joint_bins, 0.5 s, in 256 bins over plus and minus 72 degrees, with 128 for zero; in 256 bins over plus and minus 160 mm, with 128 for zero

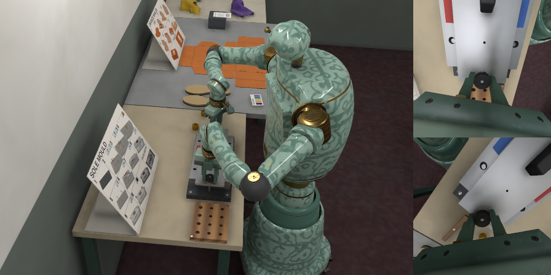R joints 78 45 -83 135 112 -116 -7, 340 -154 90, 0 0 -100, 71 70 0, 32. L joints 84 44 -85 121 113 -110 0, 408 163 91, -1 -1 -100, -93 38 0, 33. Torso joints 287. Base. Camera 623 1417 1262, -12 -78 -61, -99 13 4

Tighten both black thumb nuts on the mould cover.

141 128 115 129 124 141 234 56 117 127 141 128 131 114 25 53 128 128 128 128
